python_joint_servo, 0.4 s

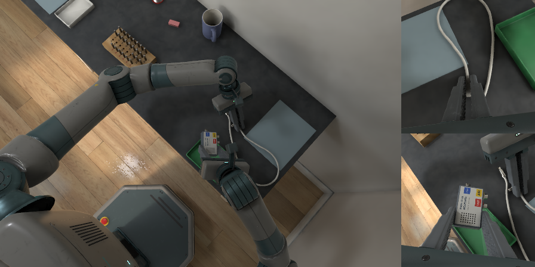R joints 44 25 -44 131 -120 96 38, 498 -4 131, 20 54 -82, 67 -69 -29, 49. L joints 59 18 -59 74 83 -83 -61, 655 -10 17, -15 -51 -85, -96 29 -1, 9. Torso joints 691. Camera 371 -88 1015, 16 16 -97, 69 -72 0
right.servo_j([0.771, 0.431, -0.767, 2.278, -2.087, 1.668, 0.659])
right.gripper.move(0.049)
left.servo_j([1.023, 0.306, -1.028, 1.295, 1.448, -1.449, -1.066])
left.gripper.move(0.009)
torso.move(0.691)

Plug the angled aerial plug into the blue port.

right.servo_j([0.774, 0.425, -0.770, 2.268, -2.092, 1.666, 0.655])
right.gripper.move(0.038)
left.servo_j([1.041, 0.314, -1.018, 1.324, 1.458, -1.470, -1.031])
left.gripper.move(0.000)
